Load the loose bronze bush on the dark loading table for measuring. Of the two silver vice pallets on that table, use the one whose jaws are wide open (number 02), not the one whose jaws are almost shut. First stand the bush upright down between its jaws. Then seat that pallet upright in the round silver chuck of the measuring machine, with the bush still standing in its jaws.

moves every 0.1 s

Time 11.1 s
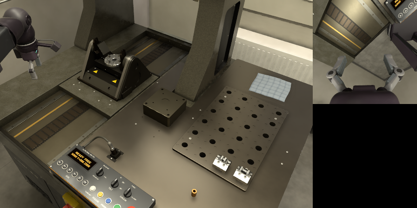C543 R393639436501600500516500401070e393590411

R500500500500500500468
R506500497500499500500
R515500491500497500500
R527500485500496500500
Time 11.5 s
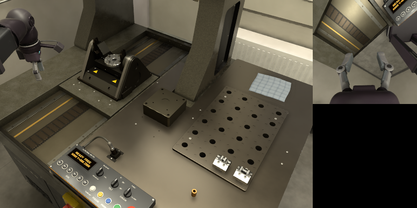C543 R398639433501600500518500402041e395590409

R536500480500495500500
R542500477500493500500
R545500475500492500500
R546500474500492500500
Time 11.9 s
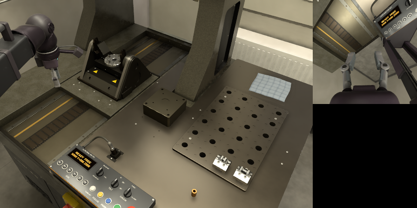C543 R417639424500600500529500404038e410590400

R547500474500492500500
R546500474500493499500
R546500474500493499500
R546500474500492500500
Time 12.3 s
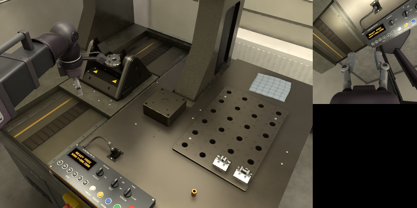C543 R437639412500600501539501408038e427590389

R547500474500492500500
R547500474500492499500
R546500475500492499500
R546500475500493499500
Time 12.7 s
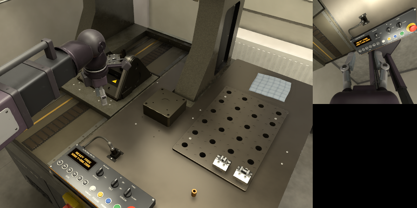C543 R458639402500600501550501414038e444590380

R547500474499493499500
R547500474499492499500
R546500475500492500500
R546500475500493500500
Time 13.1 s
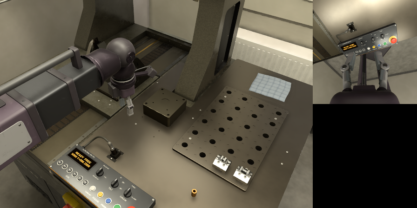C543 R479639391500600501560501420038e462590371

R547500474500493499500
R547500474500492499500
R547500474499492499500
R547500475499492499500
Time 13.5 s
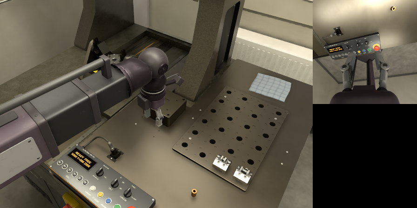C543 R499639379500600501569500428038e479590362

R547500475500492500500
R546500475500493500500
R546500474500493499500
R544500476500493499500
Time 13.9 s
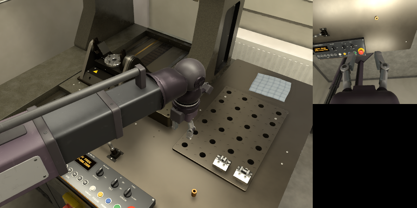C543 R520639368500600501577501436038e498590354

R539500479500493499500
R530500484499495500500
R520500489499497500500
R510500494
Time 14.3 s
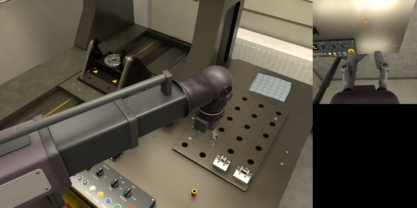C543 R532639362500600501581501441038e511590348

R503500498
hold
hold
hold
R500502500
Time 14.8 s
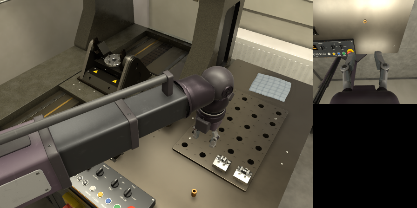C543 R532639362500600500581500441038e511590348

R500507500e499507500
R500512500e500512500
R500516500e500516500
R500519500e500519500
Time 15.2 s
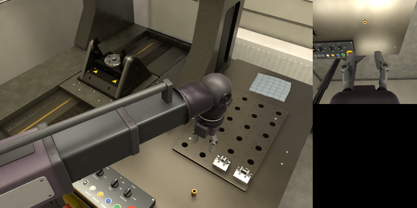C543 R532644362500600500581500441038e511594348

R500523500e500521500
R500527500e500522500
R500528500e500522500
R500528500e500522500
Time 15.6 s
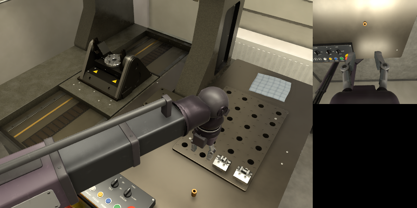C543 R532654362500600500581500441038e511604348

R500529500e500522500
R500528500e500522500
R500528500e500522500
R500528500e500522500
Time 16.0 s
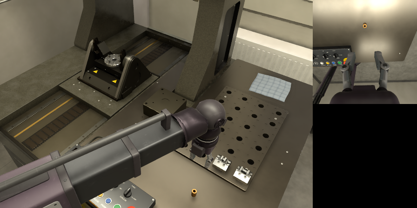C543 R532664362500600500581500441038e511614348

R500528500e500522500
R500528500e500522500
R500528500e500522500
R500529500e500522500
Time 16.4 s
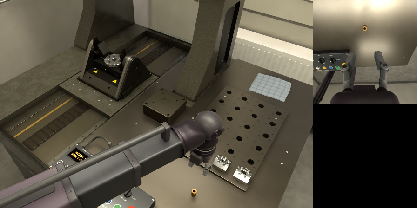C543 R532674362500600500581500441038e511624348

R500529500e500522500
R501529500e500522500
R501528500e500522500
R500529500e500522500
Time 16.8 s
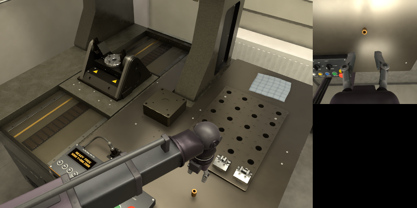C543 R532684362500600500581500441038e511634348

R500529500e499522500
R500529500e499522500
R500528500e499522500
R500529500e499522500
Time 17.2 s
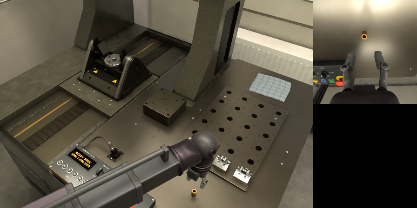C543 R532694362500600500581500441038e511644348

R500528500e499522500
R500527500e499522500
R500524500e499522500
R500520500e499520500
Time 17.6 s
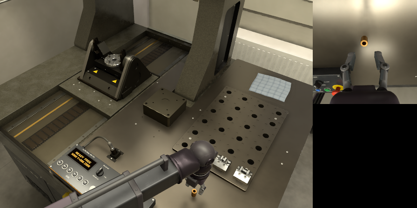C543 R532704362500600500581500441038e511654348

R500513500e500513500
R500506500e500506500
hold
hold
hold
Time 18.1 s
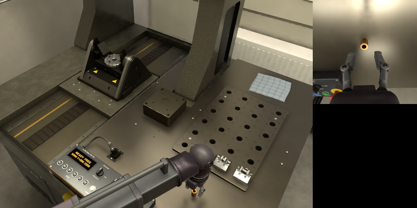C543 R532707362500600500581500441038e511658348

R500504500e500504500
R500511500e500511500
R500516500e500516500
R500515500e500515500
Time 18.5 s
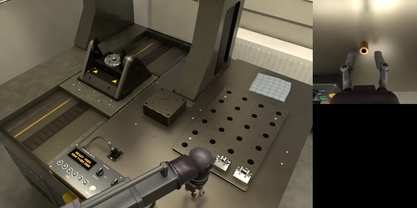C543 R532712362500600500581500441038e511662348

R500508500e500508500
hold
hold
R502499504500500500494
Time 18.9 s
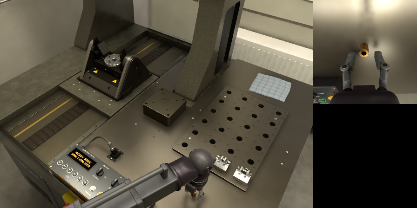C543 R532713362500600500581500441038e511664348

R504500507500500500462
R503500505
hold
hold
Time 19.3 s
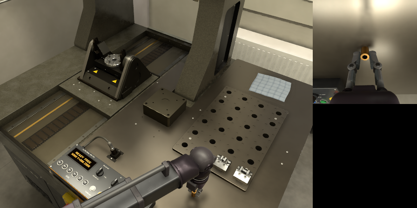C543 R533713364500600500581500441017e512664350

R500500500
hold
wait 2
R500498500
R500491500e500491500
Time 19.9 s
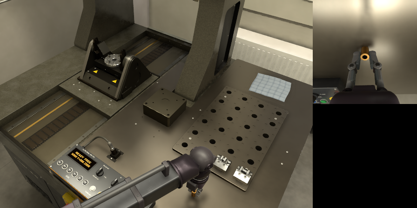C543 R533712364500600500581500441017e512664350

R500482500e500483500
R500476500e500478500
R500473500e500478500
R500473500e500478500
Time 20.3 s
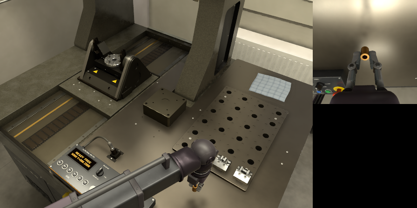C543 R533702364500600500581500441017e512655350

R500475500e500478500
R500481500e500481500
hold
hold
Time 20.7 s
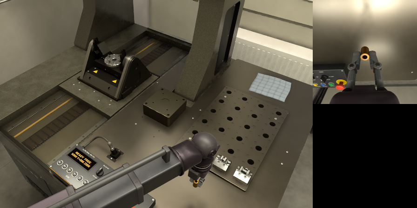C543 R533696364500600500581500441017e512647350

R502501500
R510500503
R520499507
R532500511
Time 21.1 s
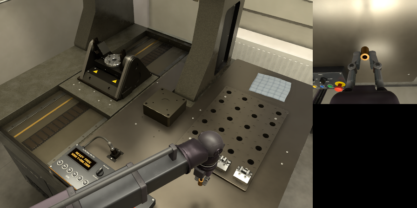C543 R539696366500600500581500441017e516648351

R540500513
R545500514
R547500515
R549499516
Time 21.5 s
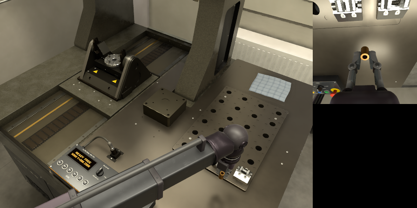C543 R559696373500600500581500441016e535648358

R548500515
R543500514500499499500
R537500512
R526499509
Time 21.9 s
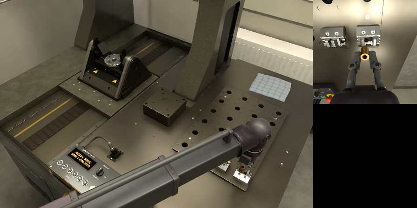C543 R577697379500600500581500442016e554648365

R516499505
R507499502
hold
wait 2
R500500501
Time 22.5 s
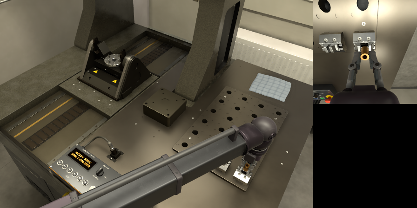C543 R579696380501600500581500442016e558648367

hold
hold
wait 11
R500501500
R500502500
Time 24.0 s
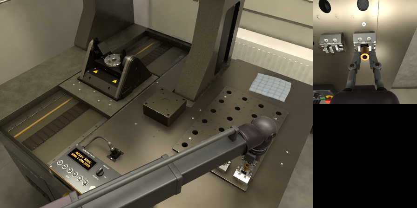C543 R579697381501600500581500442016e558648367

R500502500
R500503500
R500504500
R500504500
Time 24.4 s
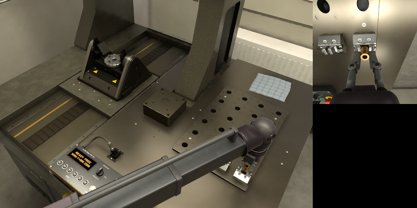C543 R579698381501600500581500442016e558649367

R500504500
R499504499
R500504500
R500504500
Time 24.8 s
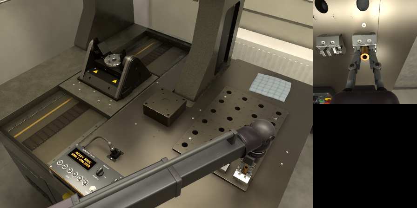C543 R579700381501600500581500442016e558651367

R500504500
R500503500
R500502500
hold
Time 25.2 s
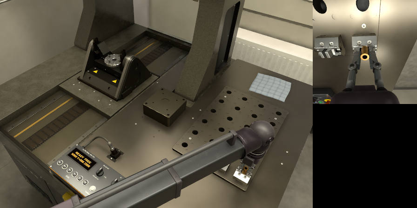C543 R579701381501600500581500442016e558652367

R500501500
hold
R500500500
hold
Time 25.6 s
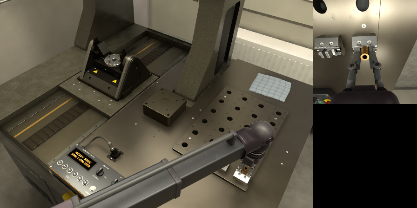C543 R579701381501600500581500442016e558653367

hold
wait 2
R500500500500500500540
R499500500500500500540
R499500500500500500540
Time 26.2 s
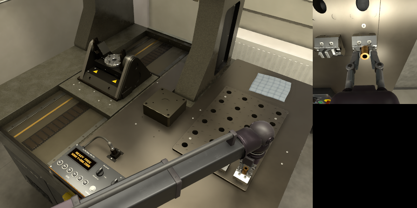C543 R579701381501600500581500442028e558652367

R499500500500500500540
R500500500500500500532
hold
hold
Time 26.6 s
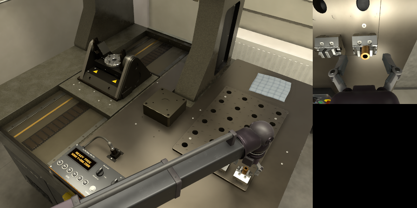C543 R579701381501600500581500442066e557652367

hold
hold
R500505500e500505500
R500514500e500514500
R500521500e500520500
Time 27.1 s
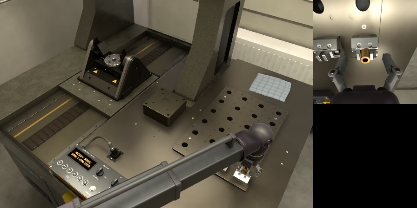C543 R579705381501600500581500442066e557655367

R500522500e500522500
R500519500e500519500
R500511500e500512500
hold
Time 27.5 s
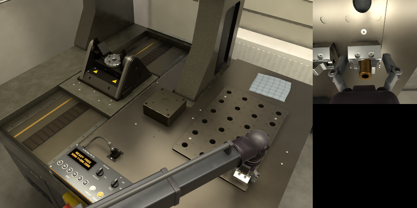C543 R579712381501600500581500442066e557663367

hold
R500499499500500500460
R500500500500500500460
R500500500500500500460
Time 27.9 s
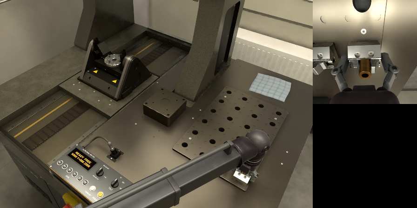C543 R579712381501600500581500442055e557663367

R500500500500500500460
R500500500500500500490
R500500500500500500490
R500500500500500500490
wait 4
R500499500
R500496500e500496500
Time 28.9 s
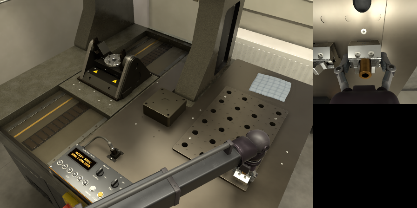C543 R579712381501600500581500442054e557663367

R500491500e500491500
R499485499e500486500
R500480500e500481500
R500474500e500478500
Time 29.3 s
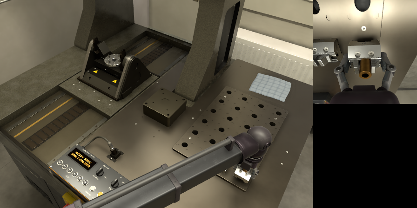C543 R579706381501600500581500442054e557657367

R500471500e500478500
R499469500e500478500
R500469500e500478500
R500470499e500478500
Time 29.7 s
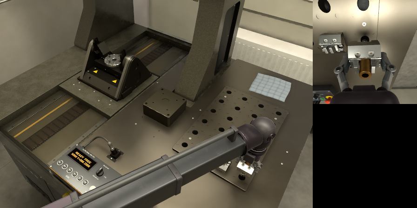C543 R579696381501600500581500442054e557647367

R500469499e500478499
R499469500e500478500
R499469500e500478500
R500469500e500478500
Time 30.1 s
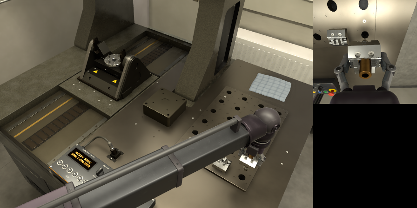C543 R579686381501600500581500442054e557637367

R500469500e500478500
R500470500e500478500
R499468500e500478500
R499469499e500478500
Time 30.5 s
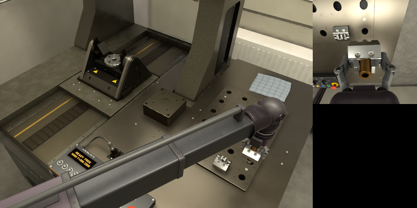C543 R579676381501600500581500442054e557627367

R500470499e500478500
R500470500e500478500
R500469500e500478500
R499470500e500478500
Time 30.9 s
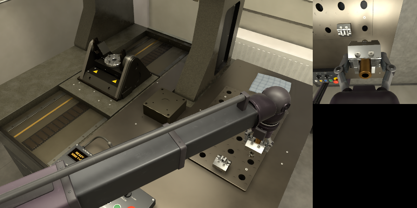C543 R579666381501600500581500442054e557617367

R499469500e500478500
R499469500e500478500
R500471500e500478500
R500475499e500478500
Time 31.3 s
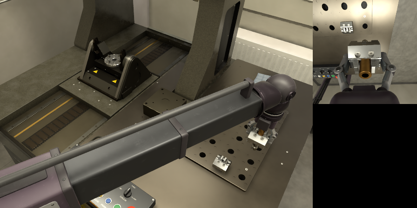C543 R579656381501600500581500442054e557607367

R500481499e500483500
R499489500
R500496500
hold
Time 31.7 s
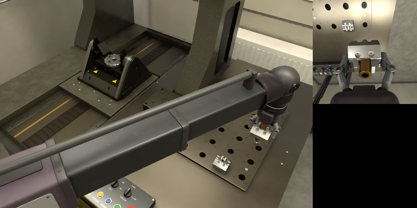C543 R579651381501600500581500442054e557602367

hold
hold
R492499509
R484500518
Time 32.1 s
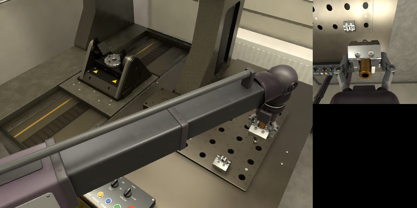C543 R577651383501600500581500442054e556602368

R475499528
R470499535
R467499539
R466500541
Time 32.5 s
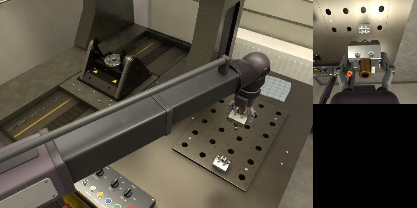C543 R564651398501600500581499442054e545602381

R465500542
R464500542
R464499541
R465499541
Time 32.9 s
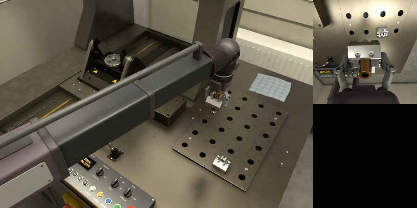C543 R548651416501600500581499442054e531602397

R465499541
R465499542
R465499542
R465499542
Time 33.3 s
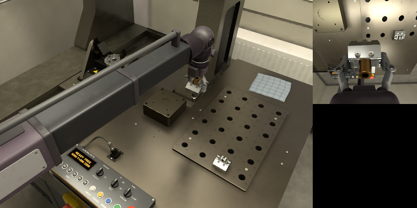C543 R532651435501600500581499442054e517602413

R465499541
R465499541
R465499541
R465499542
